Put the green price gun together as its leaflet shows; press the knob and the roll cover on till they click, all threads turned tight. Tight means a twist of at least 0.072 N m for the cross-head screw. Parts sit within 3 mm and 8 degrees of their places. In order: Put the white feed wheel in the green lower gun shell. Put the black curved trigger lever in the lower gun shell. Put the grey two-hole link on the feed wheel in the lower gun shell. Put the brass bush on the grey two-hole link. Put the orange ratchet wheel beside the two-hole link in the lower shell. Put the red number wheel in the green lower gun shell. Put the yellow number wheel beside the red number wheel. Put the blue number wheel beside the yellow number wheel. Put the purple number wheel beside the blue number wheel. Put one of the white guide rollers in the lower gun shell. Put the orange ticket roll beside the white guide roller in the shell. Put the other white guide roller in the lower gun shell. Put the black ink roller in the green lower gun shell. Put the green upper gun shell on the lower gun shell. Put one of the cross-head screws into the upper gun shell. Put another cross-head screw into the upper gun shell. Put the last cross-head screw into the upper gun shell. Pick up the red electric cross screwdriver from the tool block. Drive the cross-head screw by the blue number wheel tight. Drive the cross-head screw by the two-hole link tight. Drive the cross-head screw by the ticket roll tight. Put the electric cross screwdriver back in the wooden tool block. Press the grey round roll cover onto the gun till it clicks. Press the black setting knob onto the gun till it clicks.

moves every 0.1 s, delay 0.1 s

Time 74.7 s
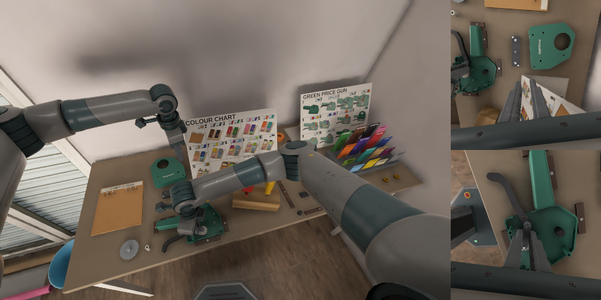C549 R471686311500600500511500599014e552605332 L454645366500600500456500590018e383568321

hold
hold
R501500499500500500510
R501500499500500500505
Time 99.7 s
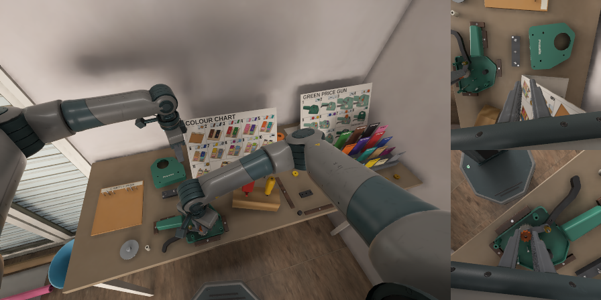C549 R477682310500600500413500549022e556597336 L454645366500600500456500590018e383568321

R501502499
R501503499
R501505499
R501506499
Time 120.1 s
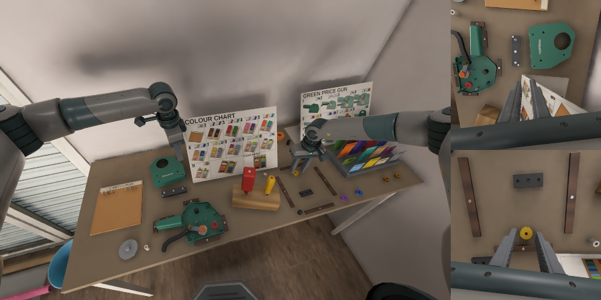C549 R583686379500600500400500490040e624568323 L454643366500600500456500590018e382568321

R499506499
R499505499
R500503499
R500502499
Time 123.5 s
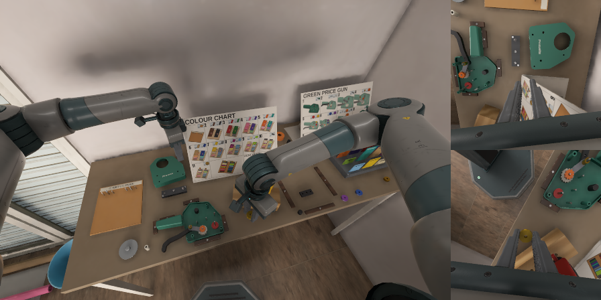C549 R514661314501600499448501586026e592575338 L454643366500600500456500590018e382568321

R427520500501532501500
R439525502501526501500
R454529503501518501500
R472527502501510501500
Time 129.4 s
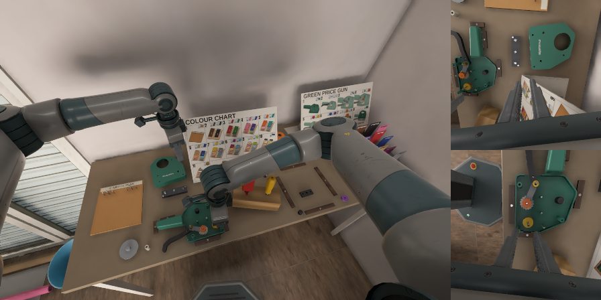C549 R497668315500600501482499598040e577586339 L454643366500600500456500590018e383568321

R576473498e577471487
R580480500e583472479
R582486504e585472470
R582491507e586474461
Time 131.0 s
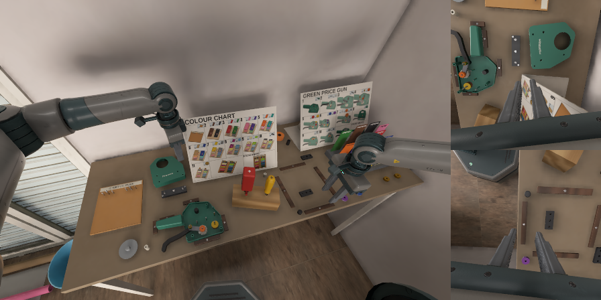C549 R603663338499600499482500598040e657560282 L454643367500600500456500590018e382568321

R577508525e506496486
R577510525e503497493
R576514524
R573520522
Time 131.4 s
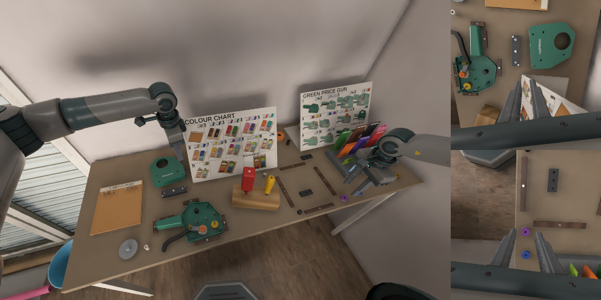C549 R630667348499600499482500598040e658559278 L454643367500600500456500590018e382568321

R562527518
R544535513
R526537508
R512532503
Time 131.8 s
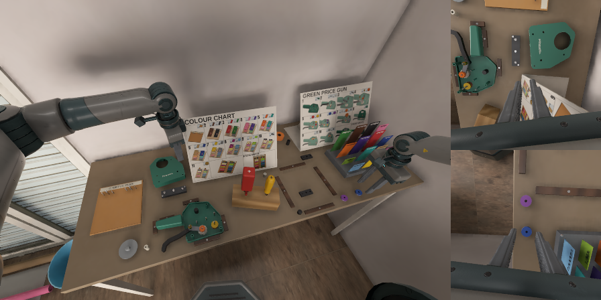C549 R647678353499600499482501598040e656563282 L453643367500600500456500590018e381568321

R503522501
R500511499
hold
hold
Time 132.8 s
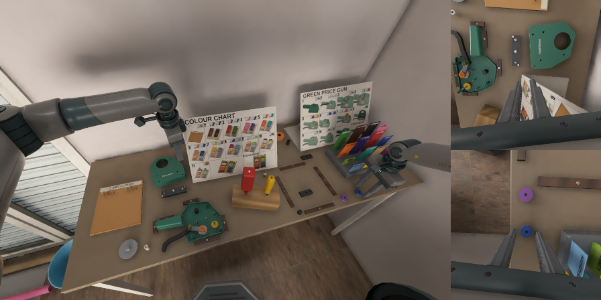C549 R648684353500600500482500598040e655566285 L454643366500600500456500590018e382568321

hold
hold
R498503499
R498508499
R498509499
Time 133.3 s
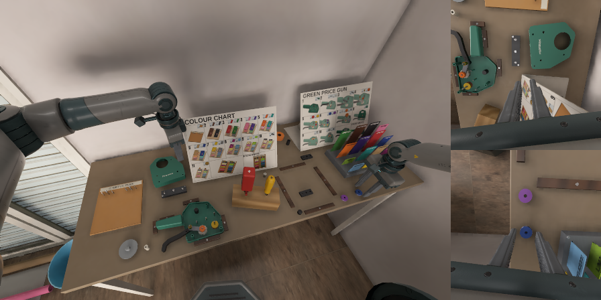C549 R648685354500600500482500598040e654567285 L454643367500600500456500590018e382568321

R499508499
R499506499
R499505499
R499503499
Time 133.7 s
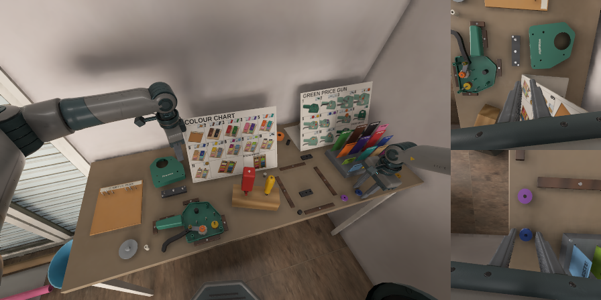C549 R647688353500600500482500598040e654568286 L454643366500600500456500590018e382568321

hold
R499500499
hold
R499499499500500500460
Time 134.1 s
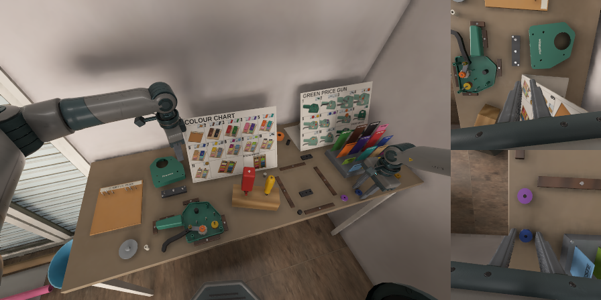C549 R647689354500600500482500598040e653568286 L454643366500600500456500590018e382568321

hold
hold
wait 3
R499484499
R497469499e506485492
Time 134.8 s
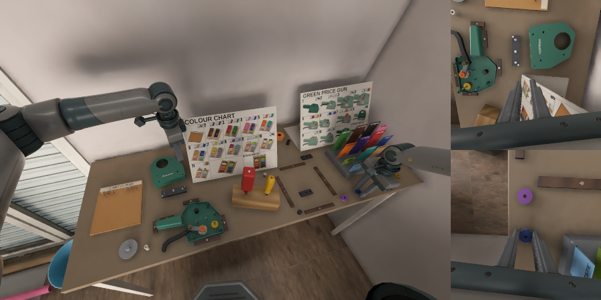C549 R647689354500600500482500598027e654568286 L454643366500600500456500590018e382568321

R490455496e509478487
R478451492
R459454487
R442462482
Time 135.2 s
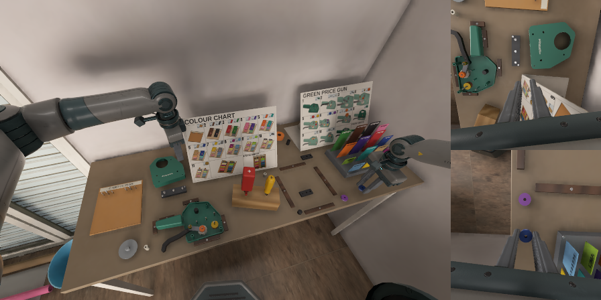C549 R643675352500600500482500598027e657561280 L453643366500600500456500590018e381568321

R430470479
R423477477
R421481476e495498513
R420484474500501501500e492500519
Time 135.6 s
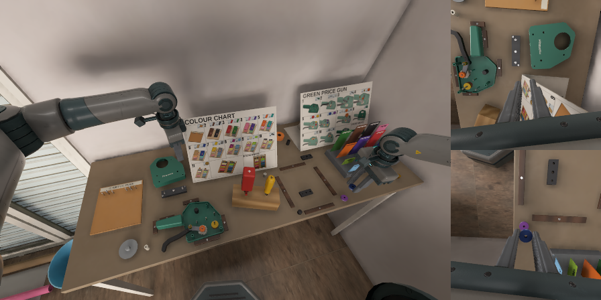C549 R620665346501600500482500598027e658559280 L454643367500600500456500590018e382568321

R420487473e488500527
R420489473
R421490473499501500500
R421490472499502500500
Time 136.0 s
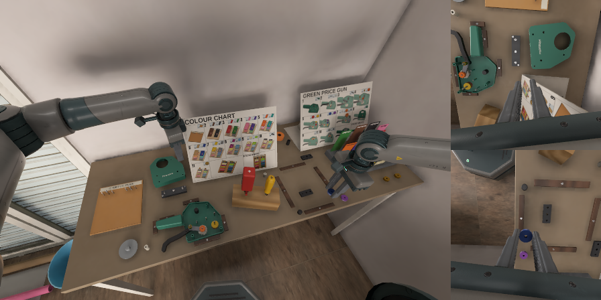C549 R594661337500600501483499599027e653559289 L454643367500600500456500590018e382568321

R420491472
R420493472500502501500e462512554
R420495473
R420496474500502501500
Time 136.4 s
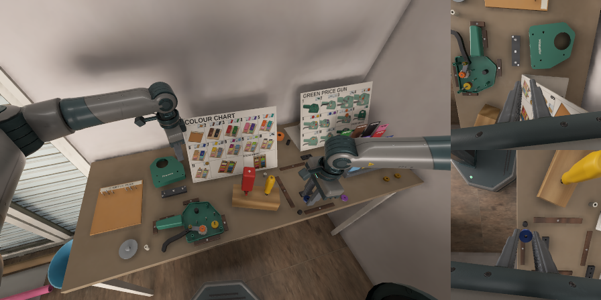C549 R567659328501600500485500599027e641564307 L454643367500600500456500590018e382568321

R419498476
R418499479e428523558
R418502481500501500500e420523555
R417504484500502500500e415523549
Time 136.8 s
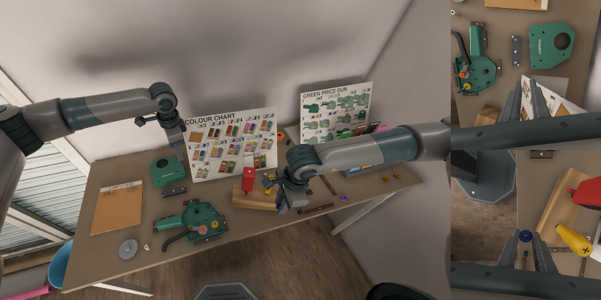C549 R540658320500600500487500599027e618572327 L454643366500600500456500590018e382568321

R417508487e414525540
R418511490500502501500e414524531
R420515494
R424520496501501501500
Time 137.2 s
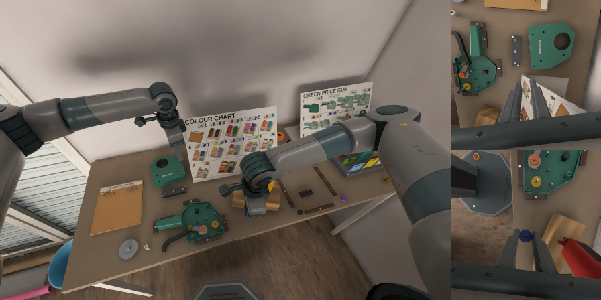C549 R512661316501600500489500599027e588580339 L454643366500600500456500590018e382568321

R435526498501501501500
R450530499501501501500
R469528500
R485524500
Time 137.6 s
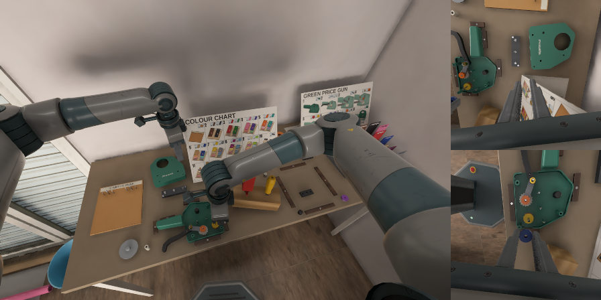C549 R491670315501600500490500600027e569589339 L454643366500600500456500590018e383568321

R495515500
R500507500
hold
hold
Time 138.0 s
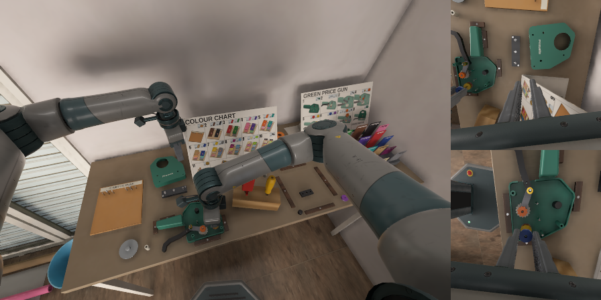C549 R488675315500600500490500600027e568591339 L454643366500600500456500590018e382568321

hold
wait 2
R502499499
R503499499
hold
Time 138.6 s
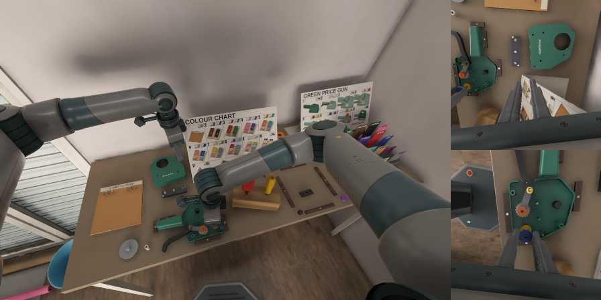C549 R489675316500600500490500600027e568591339 L454643366500600500456500590018e383568321

hold
R501500499
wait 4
R501501499
R501502500
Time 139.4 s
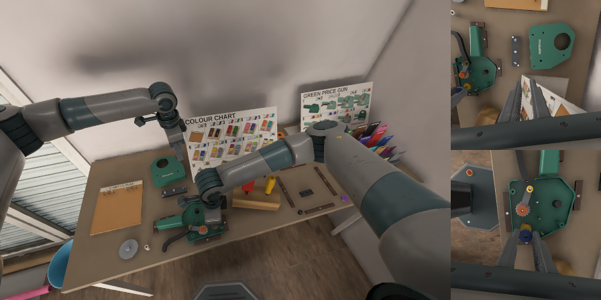C549 R489675316500600500490500600027e568591338 L454643366500600500456500590018e383568321

R501503500
R501503499
hold
R501502499
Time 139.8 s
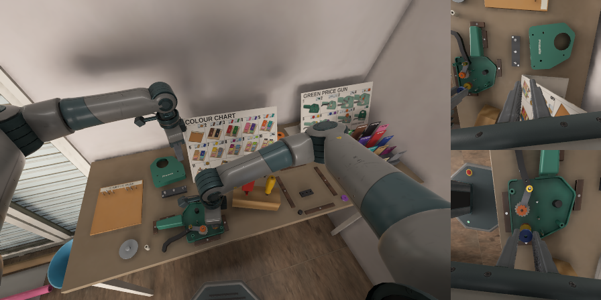C549 R489677316500600500490500600027e569592338 L454643366500600500456500590018e383568321

R500502499
R501504499
R501505499
R501506499
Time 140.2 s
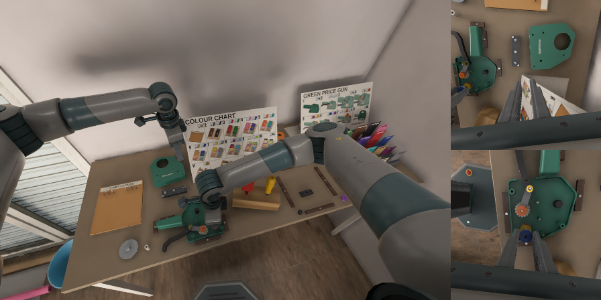C549 R489678316500600500490500600027e569593338 L454643366500600500456500590018e383568321

R501506499
R501506499
R501506499
R501507499
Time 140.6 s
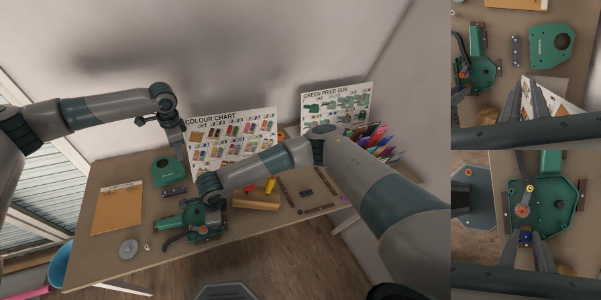C549 R489680316500600500490500600027e569594337 L454643366500600500456500590018e383568321

R501507499
R501507499
R501506499
R501506499
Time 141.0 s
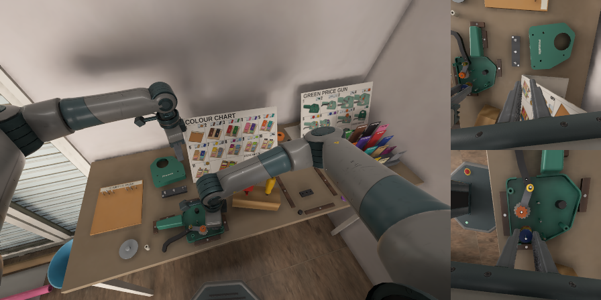C549 R489683316500600500490500600027e568596337 L454643366500600500456500590018e383568321

R501504499
hold
hold
hold
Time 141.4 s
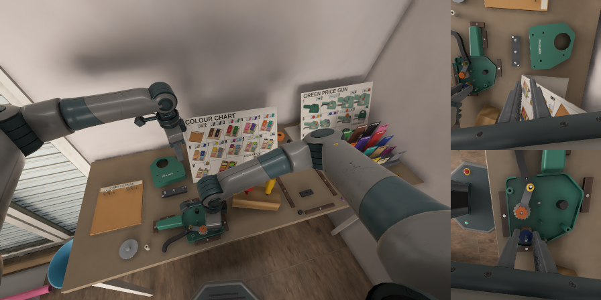C549 R489684316500600500490500600027e568597336 L454643366500600500456500590018e383568321

R501500499500500500510
R501500499500500500505
hold
hold
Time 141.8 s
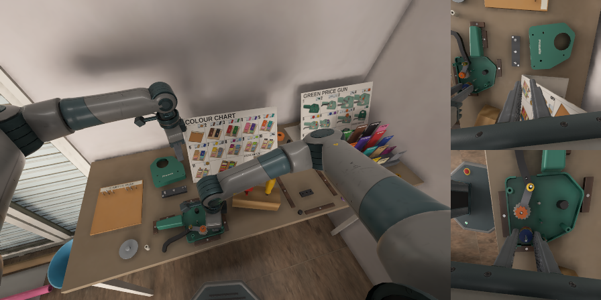C549 R489684316500600500490500600032e568597336 L454643366500600500456500590018e383568321

R500494499
R500483499
R502471499
R507462498e507476509
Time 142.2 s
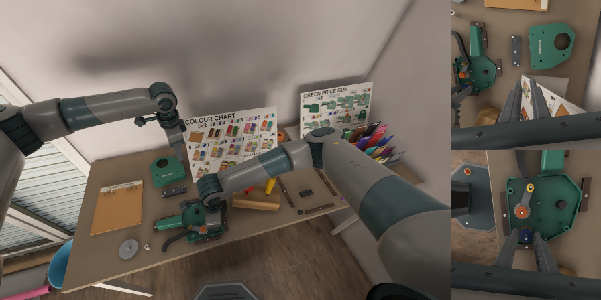C549 R489680316500600500490500600032e569594337 L454643366500600500456500590018e383568321

R518459497e518472509
R536459496
R554464497500501500508
R567471498
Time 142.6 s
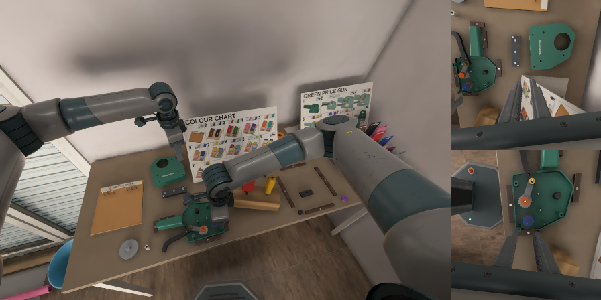C549 R499667315500600501491499600040e579585339 L454643366500600500456500590018e383568321

R574479500499500500500
R577486502e580476477
R578492505e581475470
R578497508e579476463
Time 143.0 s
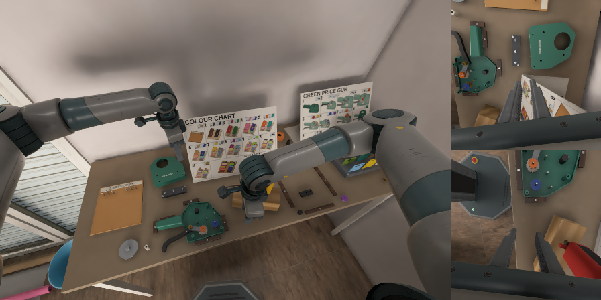C549 R524661316499600500490500600040e606577333 L454643366500600500456500590018e382568321

R578500511
R578502512
R577503514
R576504515e558480446
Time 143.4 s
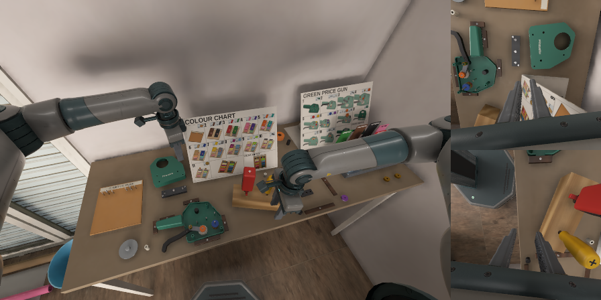C549 R550661321499600500490500600040e632570316 L454643366500600500456500590018e382568321

R576505516e551481445
R575506518e543481448
R575506519
R575506520
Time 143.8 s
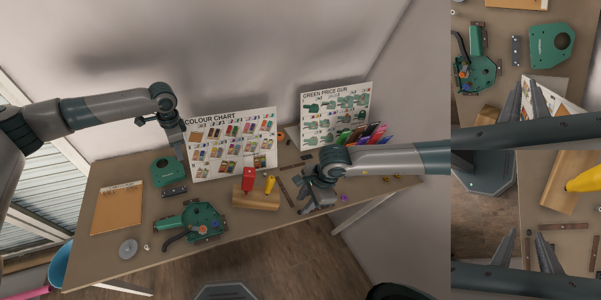C549 R576664328499600500490500600040e648563297 L454643367500600500456500590018e382568321

R575506521
R574506523
R573506524
R572508524e509495480
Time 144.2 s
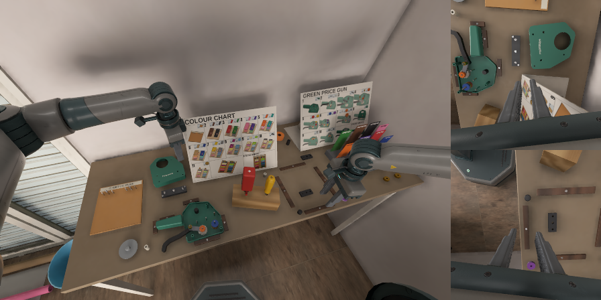C549 R601666336499600500490500600040e656561283 L454643367500600500456500590018e382568321

R570513524e505496489
R566519523
R556525520
R539532514
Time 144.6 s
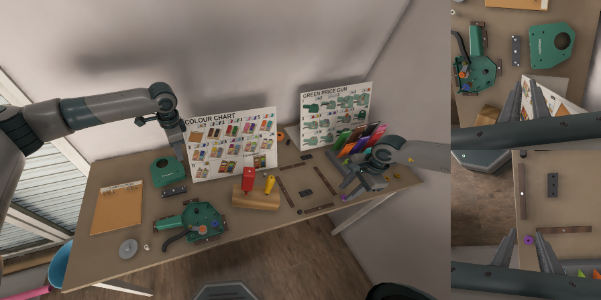C549 R624673344499600499491500600040e658560280 L454643367500600500456500590018e382568321

R522534508
R509529503
R502520501
hold
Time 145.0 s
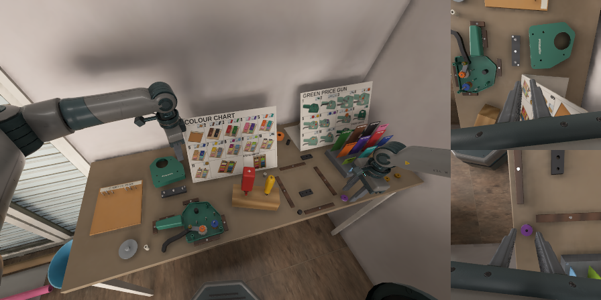C549 R629683347499600500490500600040e656564283 L454643366500600500456500590018e382568321

hold
hold
R499499499
hold
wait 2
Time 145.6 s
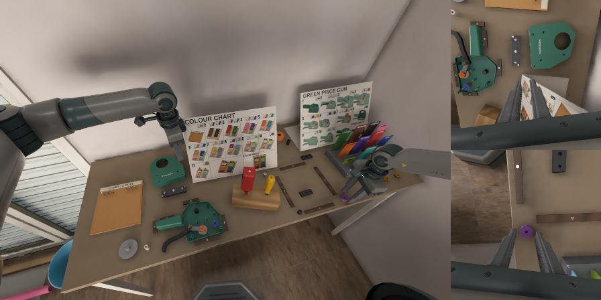C549 R630684347500600500490500600040e655564284 L454643367500600500456500590018e382568321

R498498499
R497498498
hold
R498498499
hold
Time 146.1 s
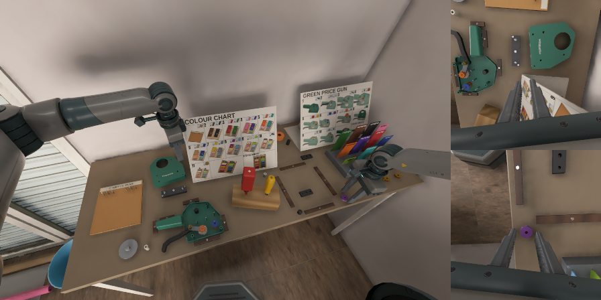C549 R629684347500600500490500600040e655564284 L454643367500600500456500590018e382568321

hold
R498504499
R498508499
R498510499
R498508499
